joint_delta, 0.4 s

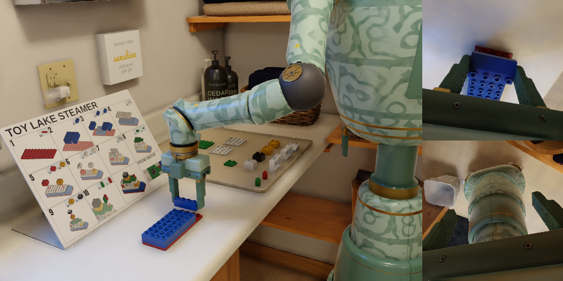R joints -1 2 -43 96 38 -114 80, 250 -35 15, 0 0 -100, 0 -100 0, 110. L joints -50 12 54 99 74 -90 -61, -38 558 48, 0 0 -100, -59 -80 0, 63. Torso joints 527. Base. Camera -943 589 522, 94 -10 -34, -12 -99 -5

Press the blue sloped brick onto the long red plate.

L513502489480482512492490 B500500500
